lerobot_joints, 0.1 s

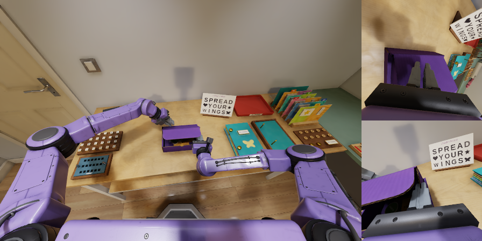R joints 67 41 67 120 -54 98 85, 513 -103 918, 97 4 -24, 3 -100 -8, 2. L joints 81 37 85 84 88 56 32, 589 60 928, 17 -56 -81, 9 -81 57, 13. Torso joints 794. Base. Head 0 50. Camera 127 0 1505, 64 0 -77, 0 -100 0
{"right_j1.pos": 67.4, "right_j2.pos": 41.3, "right_j3.pos": 67.4, "right_j4.pos": 119.9, "right_j5.pos": -53.8, "right_j6.pos": 98.1, "right_j7.pos": 84.8, "right_grip.pos": 2, "left_j1.pos": 80.7, "left_j2.pos": 37.4, "left_j3.pos": 85.0, "left_j4.pos": 84.4, "left_j5.pos": 88.4, "left_j6.pos": 55.7, "left_j7.pos": 32.2, "left_grip.pos": 14, "t1.pos": 793.5, "forward.pos": 0.0, "left.pos": 0.0, "turn_left.pos": 0.0, "pan.pos": 0.0, "tilt.pos": 50.1}

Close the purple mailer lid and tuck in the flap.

{"right_j1.pos": 67.7, "right_j2.pos": 41.9, "right_j3.pos": 67.1, "right_j4.pos": 120.0, "right_j5.pos": -53.4, "right_j6.pos": 96.6, "right_j7.pos": 85.1, "right_grip.pos": 0, "left_j1.pos": 80.7, "left_j2.pos": 37.3, "left_j3.pos": 85.0, "left_j4.pos": 84.3, "left_j5.pos": 88.4, "left_j6.pos": 55.7, "left_j7.pos": 32.2, "left_grip.pos": 14, "t1.pos": 793.4, "forward.pos": -0.1, "left.pos": 0.0, "turn_left.pos": 0.0, "pan.pos": -0.1, "tilt.pos": 50.1}
